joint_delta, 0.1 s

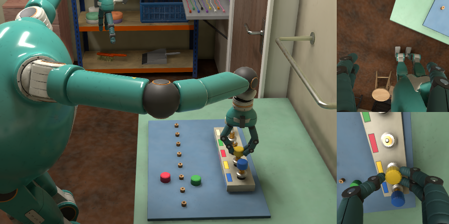R joints 94 69 -75 73 -85 83 -131, 585 -360 98, 0 0 -100, 91 -41 0, 25, tips 0 -22 146, 12 21 147, -12 20 147. L joints 126 86 -69 130 -55 97 -14, 323 207 313, 0 0 -100, 0 -100 0, 126, tips 0 75 145, 12 -74 147, -12 -74 147. Torso joints 430. Base. Camera -6 -1393 880, 29 82 -49, 94 -33 0

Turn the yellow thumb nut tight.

R499500502496504498771483t500516494i500489496m500490496
